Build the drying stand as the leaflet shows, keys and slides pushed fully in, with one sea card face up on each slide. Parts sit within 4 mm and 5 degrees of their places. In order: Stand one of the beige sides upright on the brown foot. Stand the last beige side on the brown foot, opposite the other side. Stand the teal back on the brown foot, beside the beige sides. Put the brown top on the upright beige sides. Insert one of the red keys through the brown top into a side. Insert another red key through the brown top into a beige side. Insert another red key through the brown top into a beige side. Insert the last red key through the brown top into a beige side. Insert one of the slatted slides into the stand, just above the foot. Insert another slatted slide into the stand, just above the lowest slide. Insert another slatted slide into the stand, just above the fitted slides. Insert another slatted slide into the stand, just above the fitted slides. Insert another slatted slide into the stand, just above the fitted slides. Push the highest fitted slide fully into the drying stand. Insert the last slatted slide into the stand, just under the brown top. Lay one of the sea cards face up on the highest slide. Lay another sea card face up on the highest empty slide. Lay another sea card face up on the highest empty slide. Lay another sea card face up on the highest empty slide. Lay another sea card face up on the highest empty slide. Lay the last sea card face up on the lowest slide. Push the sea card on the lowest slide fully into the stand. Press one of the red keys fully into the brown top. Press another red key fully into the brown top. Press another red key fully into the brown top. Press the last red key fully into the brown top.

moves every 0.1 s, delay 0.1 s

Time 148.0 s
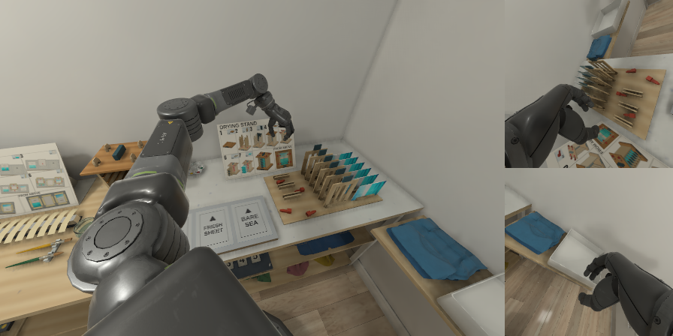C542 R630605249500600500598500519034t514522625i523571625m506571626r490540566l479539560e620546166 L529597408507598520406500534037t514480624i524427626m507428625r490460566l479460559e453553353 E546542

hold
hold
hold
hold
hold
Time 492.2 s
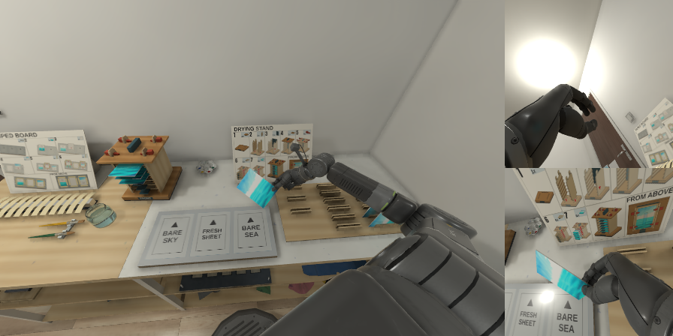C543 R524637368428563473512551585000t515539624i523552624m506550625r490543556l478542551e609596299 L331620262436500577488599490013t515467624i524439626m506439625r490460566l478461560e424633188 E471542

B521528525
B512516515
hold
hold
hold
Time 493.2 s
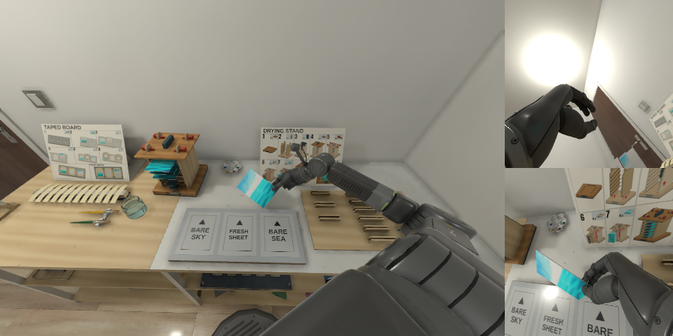C543 R523636368427563473512550585000t515539624i523552624m506550625r490543556l478542551e608596300 L331620262436500577488599490013t515467624i524439626m506439625r490460566l478461560e424633188 E471542

hold
Rt498512496i500496499
hold
hold
hold
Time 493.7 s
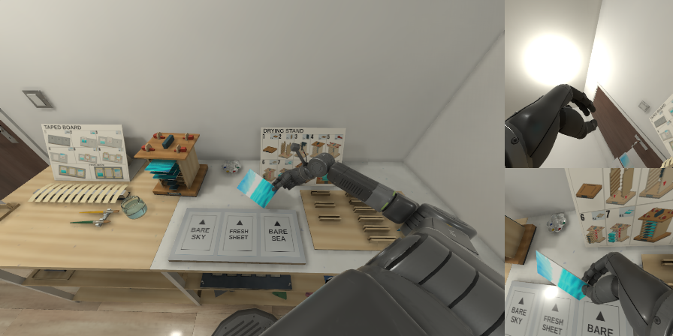C542 R523636368427563473512551585000t514539624i524552625m506550625r490543556l478542551e608596300 L330620262436500577488599490013t515467624i524439626m506439625r490460566l478461560e423633188 E471542

R491500498497501501500
R481500495494503502500
R468501492491506503500
R457501490489508503500
R449501488487510504500
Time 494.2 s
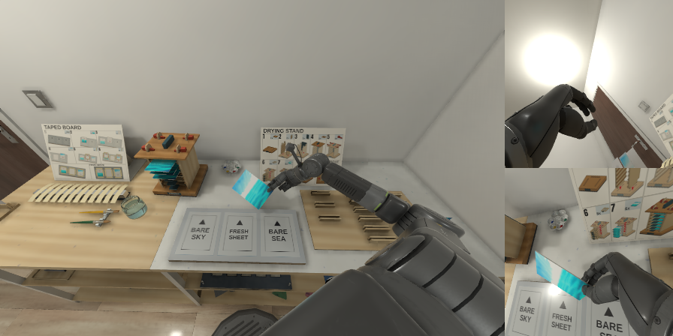C542 R516637366425559472514557581000t514539624i524552625m506550625r490543556l478542551e604600302 L330620262436500577488599490013t515467624i524439626m506439625r490460566l478461560e423633188 E471542

R446500487486511505500
R445501486486512505500
R445500485487512505500
R446500485487512506500
R446500485488512506500
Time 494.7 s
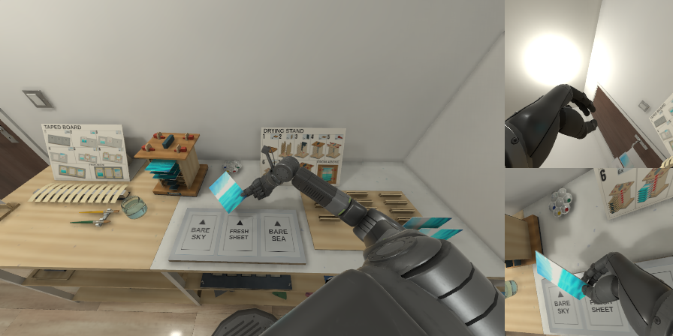C542 R489637359415546475523576561000t514539624i524552625m506550625r490543556l478542551e585613308 L331620262436500577488599490013t515467624i524439626m506439625r490460566l478461560e424633188 E471542

R446501484488513506500
R446502483488513507500
R446503482489513507500
R446502482490514508500
R447502481491514508500
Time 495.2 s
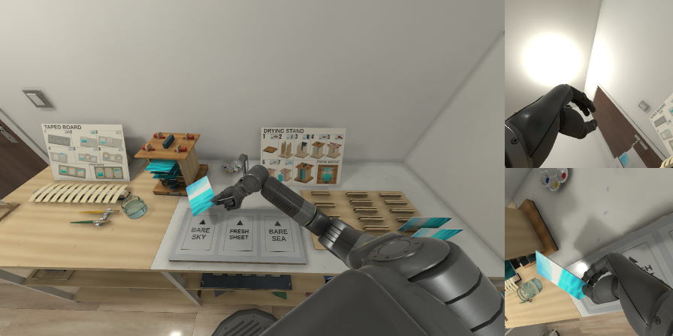C542 R461637351406532486525589538000t514539624i524552625m506550625r490543556l478542551e562624307 L331620262436500577488599490013t515467624i524439626m506439625r490460566l478461560e424633188 E471542

R448504480491514509500e458514481
R447504479493515510500e459513476
R448505480494516511500t499512495i499495498
R449506480496515511500
R451507481497515510500e459507467
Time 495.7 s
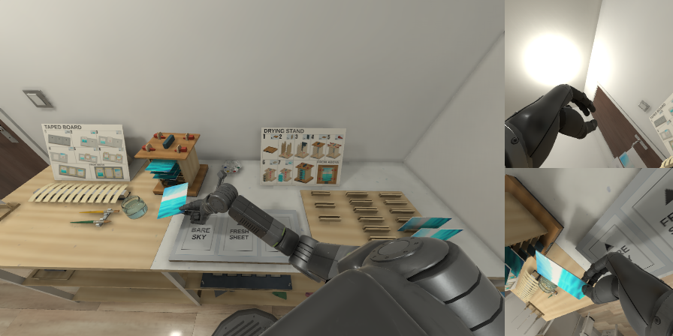C542 R430639341401513511515597517000t514539624i524552625m506550625r490543556l478542551e535632292 L331620262436500577488599490013t515467624i524439626m506439625r490460566l478461560e424633189 E471542

R459505484499513508500e469502480
R469504490499511506500e480497495
R482502500500507504500e489495506
R491501509e494494510
R498501517500501501500e497494512
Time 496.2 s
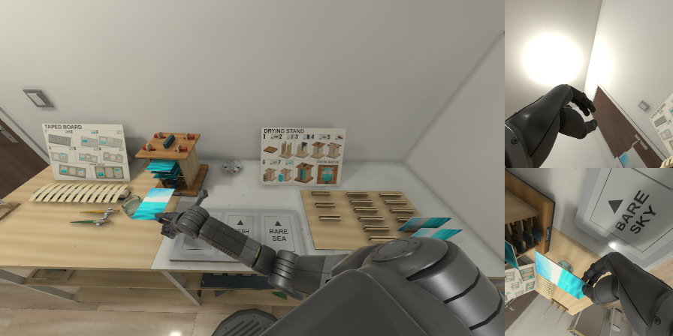C542 R414641336404503528507599513000t514539624i524552625m506550625r490543556l478542551e526631288 L331620262436500577488599490013t515467624i524439626m506439625r490460566l478461560e425633189 E471542

R500500519e498494513
R502499513
R502499506
hold
hold
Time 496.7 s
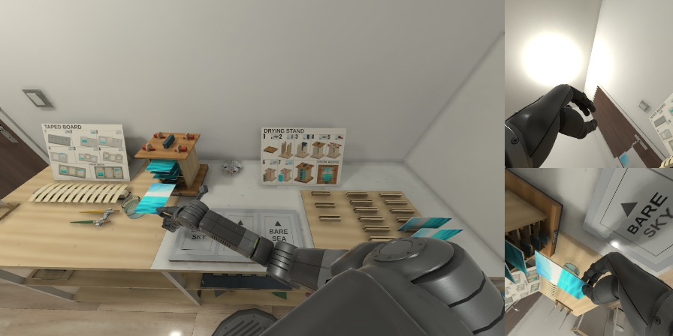C542 R413641342404502529506599513000t514539624i524552625m506550625r490543556l478542551e526629292 L331620262436500577488599490013t515467624i524439626m506439625r490460566l478461560e424633189 E471542

R501499500
hold
hold
hold
R502499499
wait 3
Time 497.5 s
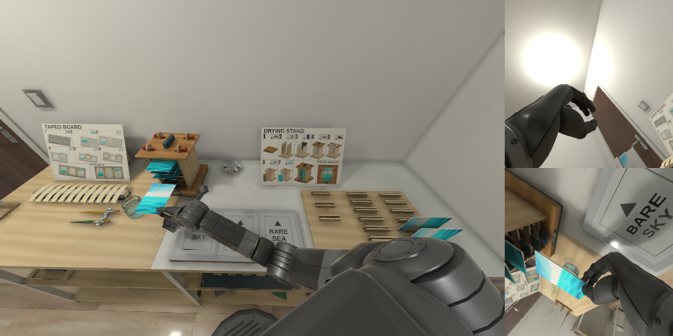C542 R413641342404502529506599513000t514539624i524552625m506550625r490543556l478542551e526630292 L331620262436500577488599490013t515467624i524439626m506439625r490460566l478461560e424633189 E471542

Rt500512496i498495498l501499502
hold
hold
Rl501499501
hold
Rl501499501
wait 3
R501500506
R501500512499499501500
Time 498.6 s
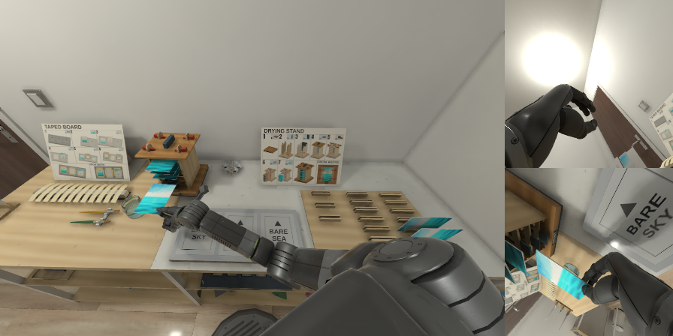C542 R413641342404502529506599513000t515539624i523552625m506550625r490543556l479540553e526630292 L331620262436500577488599490013t515467624i524439626m506439625r490460566l478461560e424633189 E471542

R502499519
R503499524500500501500
R503499528
R503499529
R503499530e498488520
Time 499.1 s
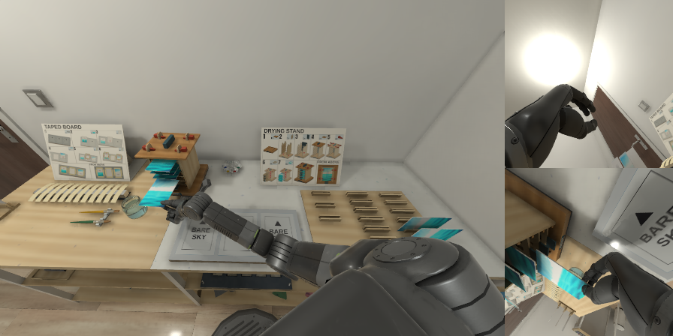C542 R413641353404501528505599513000t515539624i523552625m506550625r490543556l479540553e525626299 L331620262436500577488599490013t515467624i524439626m506439625r490460566l478461560e424633189 E471542

R503500530
R503500534
R504501538
R504501539
R504502537
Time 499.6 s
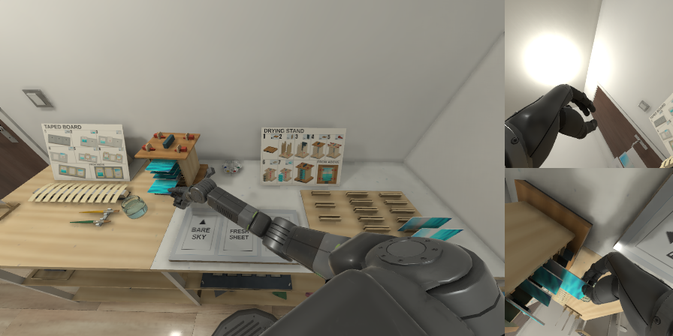C542 R414642369404501528505599513000t515539624i523552625m506550625r490543556l479540553e523620307 L331620262436500577488599490013t515467624i524439626m506439625r490460566l478461560e424633188 E471542

R504502530500500501500
R503503521
R502502511501500501500
hold
hold
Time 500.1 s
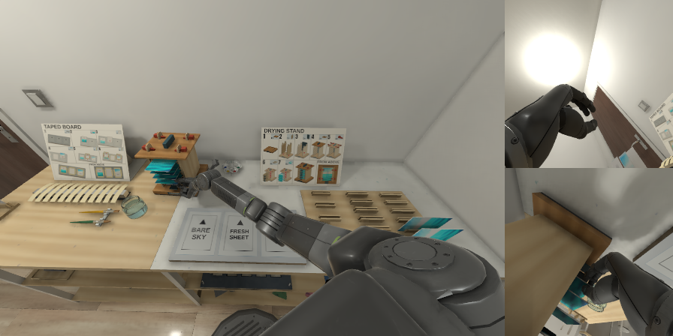C543 R415643382404500528504599513000t515539624i523552625m506550625r490543556l479540553e519612313 L331620262436500577488599490013t515467624i524439626m506439625r490460566l478461560e424633188 E471542

hold
hold
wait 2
R501500500t500506498i499497499m500497498
Rt500499500i500499500m500499500
Ri500501500m500501500
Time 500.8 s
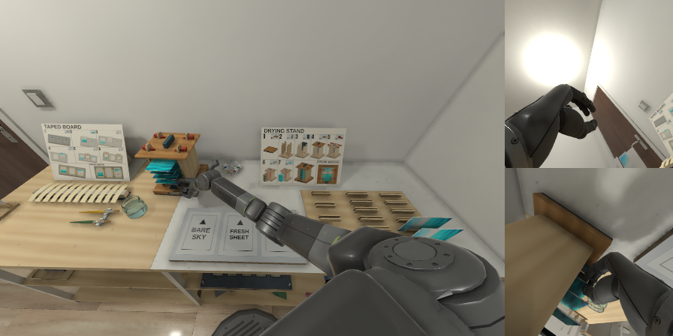C542 R415644382404500528504599514000t515538624i523552625m506550625r490543556l479540553e518613313 L331620262436500577488599490013t515467624i524439626m506439625r490460566l478461560e424633188 E471542

Rt500499500i500502500m500502500
Rt500499500i500503500m500503500
Rt500498500i500503500m500503500
Rt500495500i500505500m500509500r500498504l500500502
Ri501505500r500499503l500499504
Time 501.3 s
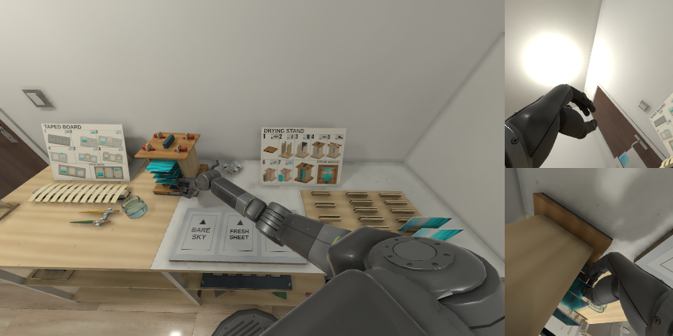C542 R415644382404500528504599514005t515535624i523555625m506553625r490543556l479540553e518613313 L331620262436500577488599490013t515467624i524439626m506439625r490460566l478461560e424633188 E471542

Rt500498500m500506500r500498507
Rt500501500r500500504l501499503
R502499499r500500504
R505499495r500500502l501500502
R508499490r500500502
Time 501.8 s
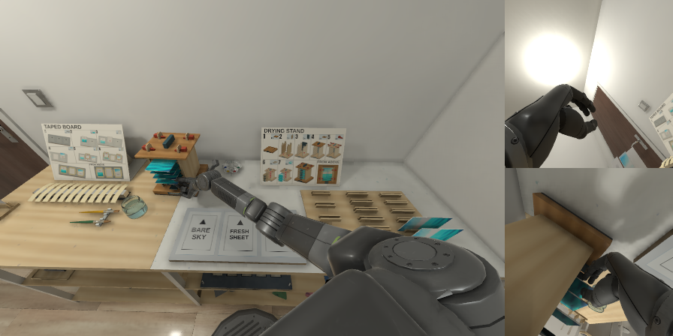C543 R415644382404500528504599514012t515533624i524560625m506561625r490541563l479538558e519613313 L331620262436500577488599490013t515467624i524439626m506439625r490460566l478461560e424633188 E471542

R512499484r500500502e519513495
R515499481l500501501
R514499482r500499501
R511499487r500499501
R506499493
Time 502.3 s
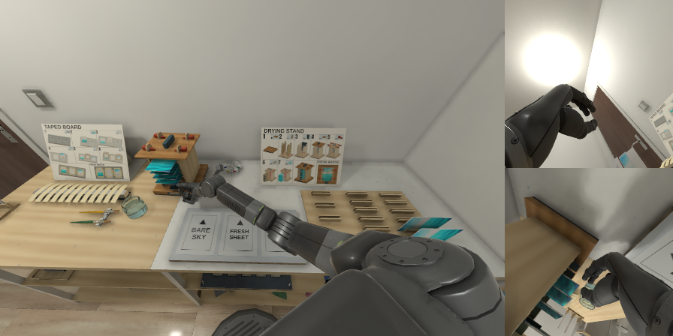C542 R421644374404500528504599514012t515533624i524560625m506561625r490541566l479539560e528620309 L331620262436500577488599490013t515467624i524439626m506439625r490460566l478461560e424633188 E471542

hold
hold
hold
B498497498
B492490490
B482479480
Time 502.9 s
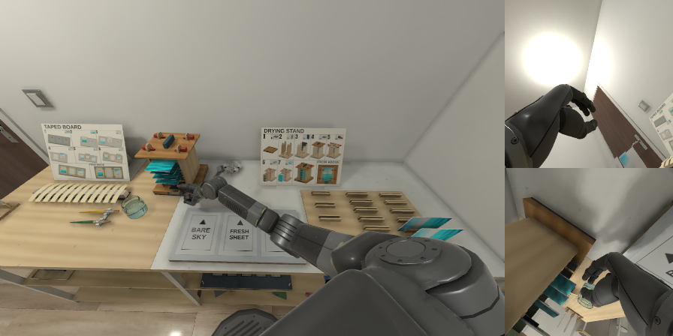C543 R422644373404500528504599514012t515533624i524560625m506561625r490540566l479539560e532621308 L331621262436500577488599490013t515467624i524439626m506439625r490460566l478461560e426633189 E471542

B472469470
B465461463
B460455457
B458453455
B458454455
